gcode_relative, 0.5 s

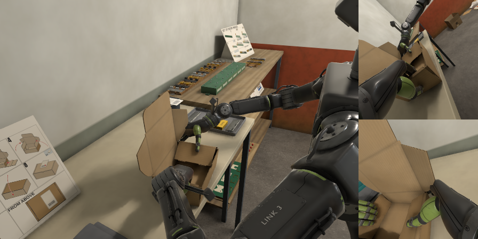R 523 -83 74, -10 86 -51, 100 9 -4, 92, tips 14 -6 124, 21 100 125, 4 101 126, -12 100 122, -28 100 105. L 425 115 45, 18 -26 -95, -15 95 -29, 12, tips 15 -35 123, 20 -61 125, 4 -62 125, -12 -63 122, -28 -64 110. Base. Camera 113 716 638, 42 -79 -44, -88 -47 -2

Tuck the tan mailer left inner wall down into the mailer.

T1 G91 G1 X-0.3 Y0.2 Z0.3 A0.0 B0.0 C0.0 S91.4
T1 M100 (thumb) 1.1 0.5 -0.2
T2 G91 G1 X-0.3 Y2.1 Z2.0 A-11.2 B-1.8 C0.0 S0.1
T2 M100 (thumb) 0.3 -5.4 -2.5
T2 M100 (index) 0.5 1.2 -0.7
T2 M100 (middle) 0.0 1.1 -0.9
T2 M100 (ring) -0.4 1.9 -0.7
T2 M100 (little) 0.6 0.9 -0.4
